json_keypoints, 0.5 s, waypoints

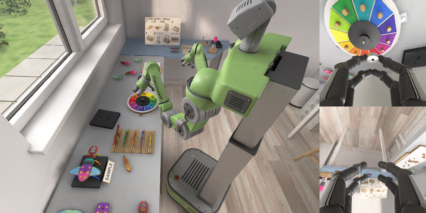R 527 -463 147, 51 -40 -76, 62 79 0, 25, tips 18 -21 146, 18 20 146, -18 20 146, -18 -20 147. L 589 56 121, 46 9 -88, -18 98 1, 20, tips 18 18 146, 18 -18 146, -18 -6 142, -18 6 142. Base. Camera -72 652 840, 44 -56 -70, -78 -63 2
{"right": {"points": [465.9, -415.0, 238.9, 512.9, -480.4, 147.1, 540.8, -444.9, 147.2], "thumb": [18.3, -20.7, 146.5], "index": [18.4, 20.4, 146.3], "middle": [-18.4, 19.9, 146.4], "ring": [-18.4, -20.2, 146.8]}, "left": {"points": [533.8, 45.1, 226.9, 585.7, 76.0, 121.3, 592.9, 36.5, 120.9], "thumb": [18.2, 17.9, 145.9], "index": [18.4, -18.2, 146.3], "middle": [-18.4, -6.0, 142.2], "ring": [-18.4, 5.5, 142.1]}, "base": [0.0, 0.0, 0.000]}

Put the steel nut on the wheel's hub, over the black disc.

{"right": {"points": [465.7, -415.0, 238.9, 512.7, -480.6, 147.2, 540.8, -444.9, 147.3], "thumb": [18.6, -21.1, 146.3], "index": [18.4, 21.2, 146.5], "middle": [-18.4, 20.2, 146.5], "ring": [-18.4, -20.0, 146.5]}, "left": {"points": [541.0, 18.0, 183.2, 595.0, 39.6, 77.5, 598.9, 14.3, 77.4], "thumb": [18.2, 2.7, 139.6], "index": [18.4, 3.2, 137.3], "middle": [-18.4, 1.8, 138.2], "ring": [-18.4, -2.3, 138.2]}}
